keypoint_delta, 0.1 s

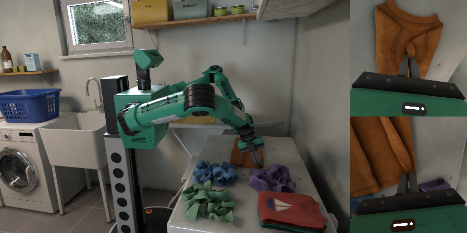R 356 526 1028, 32 94 -9, 90 -34 -27, 6. L 381 522 1300, 31 94 -9, 90 -33 -28, 5. Base. Camera 551, -2 26 97, 100 6 0

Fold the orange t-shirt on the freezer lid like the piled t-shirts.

R521492494459508511483509504 L523492494487509504455509514 B500500500
